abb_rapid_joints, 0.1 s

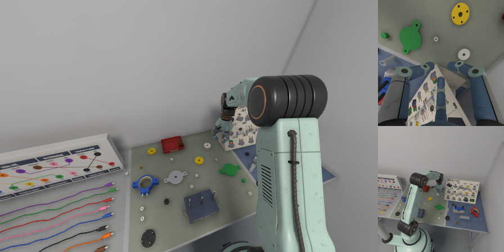R joints 19 28 90 3 57 -20, 497 -171 159, -1 1 -100, 100 -1 -1, 32, tips 0 -24 146, 21 12 147, -21 12 147. Torso joints 289. Base. Camera 52 183 700, 73 -24 -64, -32 -95 0
MoveAbsJ [19.0,27.6,90.0,2.9,56.6,-19.8], vmax, fine, tool0;
g_MoveTo 32.3;
Set_thumb [0.0,-24.2,146.4];
Set_index [20.8,12.0,146.5];
Set_middle [-20.9,12.0,146.7];
Set_torso [288.8];
Set_base [0.0,0.0,0.0];

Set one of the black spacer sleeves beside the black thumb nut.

MoveAbsJ [24.6,26.0,92.3,3.2,56.3,-25.5], vmax, fine, tool0;
g_MoveTo 32.0;
Set_thumb [0.0,-23.4,146.3];
Set_index [21.0,12.0,146.5];
Set_middle [-21.1,12.0,146.7];
Set_base [0.0,0.2,0.0];
